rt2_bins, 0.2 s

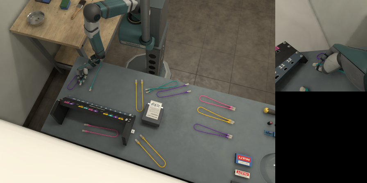R 327 514 876, -14 91 -40, 99 14 -2, 2, tips 15 35 124, 16 58 125, 7 45 64. Base. Camera -294 938 2090, 16 -35 -93, -95 -29 -5

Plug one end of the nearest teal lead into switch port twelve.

0 129 127 128 126 128 127 255 128 128 128 128 128 128 128 128 128 128 128 128
